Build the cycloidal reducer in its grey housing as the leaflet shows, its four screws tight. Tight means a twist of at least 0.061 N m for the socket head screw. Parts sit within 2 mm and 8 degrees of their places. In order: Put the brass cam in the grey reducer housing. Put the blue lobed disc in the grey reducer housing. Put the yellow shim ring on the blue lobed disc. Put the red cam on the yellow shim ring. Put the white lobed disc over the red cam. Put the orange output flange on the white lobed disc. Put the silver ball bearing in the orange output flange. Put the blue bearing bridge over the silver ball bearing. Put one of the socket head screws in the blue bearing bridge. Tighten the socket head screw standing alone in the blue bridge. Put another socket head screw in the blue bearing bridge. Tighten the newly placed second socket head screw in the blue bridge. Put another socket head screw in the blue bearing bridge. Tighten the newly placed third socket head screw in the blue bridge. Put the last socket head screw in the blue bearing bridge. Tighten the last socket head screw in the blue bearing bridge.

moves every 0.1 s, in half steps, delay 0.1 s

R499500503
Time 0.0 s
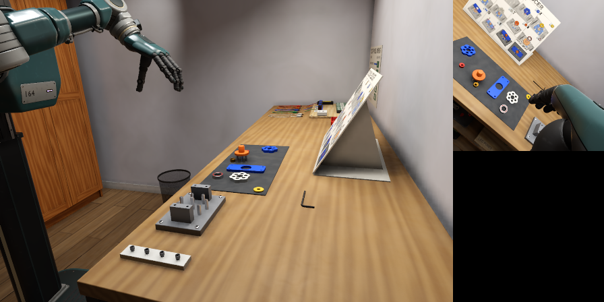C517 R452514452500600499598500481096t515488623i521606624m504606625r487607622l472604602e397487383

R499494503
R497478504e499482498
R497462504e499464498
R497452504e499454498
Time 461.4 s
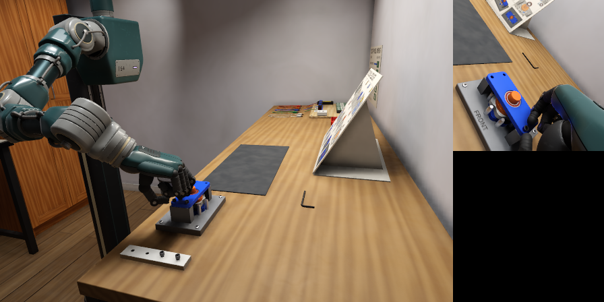C517 R470566382516599505594484529005t518532607i518561608m506543574r490541565l478539559e375522418

R503498505499434498500
R501496506500468500500
hold
hold
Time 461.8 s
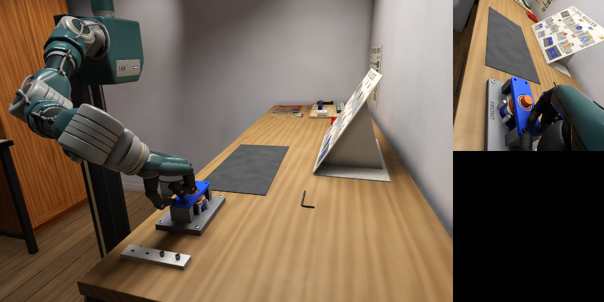C517 R471566383513598512572482568005t518533607i518561608m506543574r490540566l478539559e394518416

hold
R500498504500500500500
R500498504
R500498504496500504500t500505500i501495500
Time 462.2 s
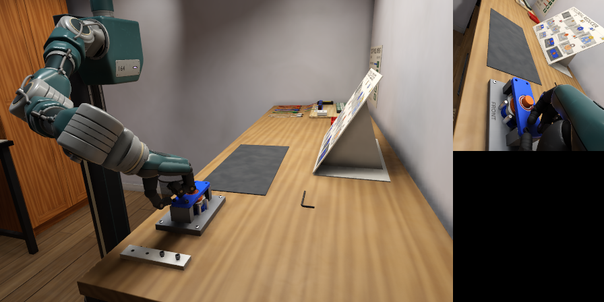C517 R471566383513598512571482568005t518533607i518561608m506543574r490540566l478539559e394518416

R498500505489500510500
R498498505488500511500i500494500
Rt500497499i500495499
Ri500495499
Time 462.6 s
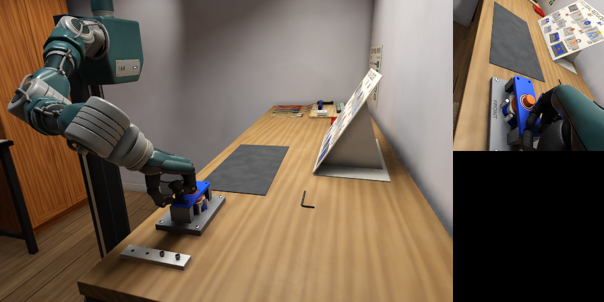C517 R470566383507600507572490569000t518536607i519556608m506543574r490540566l478539559e393517416

Rt501502498i501497498m500500499
Rm500500498r500500499l501500499
Rt500504499i501497498r500500498l501500498
Rt500504499i501496498m500500498
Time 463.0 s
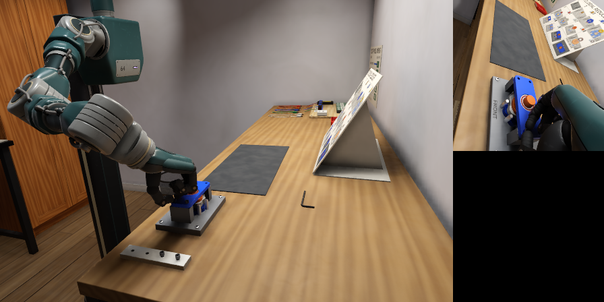C517 R471566383507600506572491569000t518536606i519554608m506543573r490540565l479539559e393517416

Rt500504498i501495497r500500498
Rt500505498i501494497m500500498l500500499
Rt500506497i500493496
Rl500500499
Rt500507496i501492495r499501499
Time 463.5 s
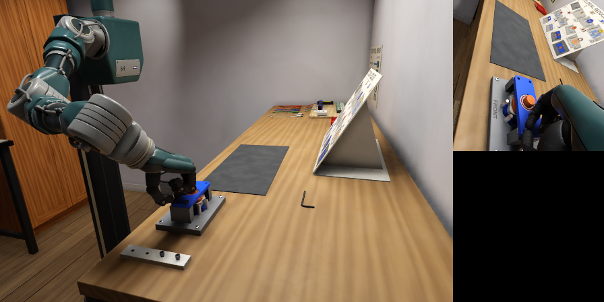C517 R471566383507600506572491569000t518536606i519554608m506543570r491540563l479540557e393517416

Rt501508496i502491495m500501499
hold
Rt501509495i502490494r500500499l500500499
hold
Rt500511494i501489493m500500499
